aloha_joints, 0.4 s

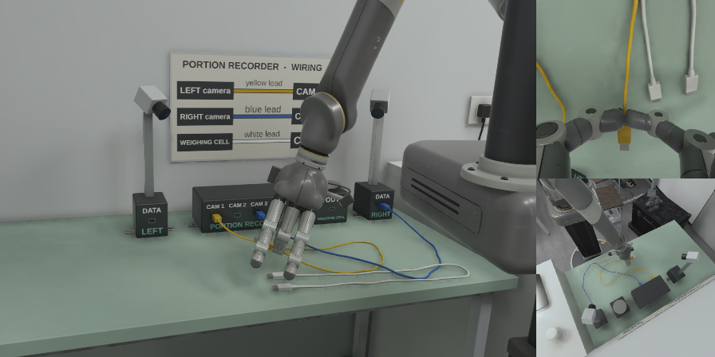R joints -6 44 24 126 -16 6 -128, 427 277 841, 2 30 -96, -96 28 7, 0, tips 0 -12 158, 30 116 164, 0 9 160, -30 115 165. Torso joints 828. Camera -496 476 1225, 95 -18 -25, -17 -98 4
[-0.104, 0.775, 0.423, 2.196, -0.275, 0.100, -2.231, 0.00, 0.000, -0.012, 0.158, 0.030, 0.116, 0.164, 0.000, 0.009, 0.160, -0.030, 0.115, 0.165, 0.828]

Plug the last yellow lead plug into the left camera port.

[-0.169, 0.747, 0.395, 2.188, -0.235, 0.097, -2.171, 0.00, 0.000, -0.009, 0.156, 0.030, 0.121, 0.160, 0.000, 0.002, 0.156, -0.030, 0.118, 0.163, 0.828]
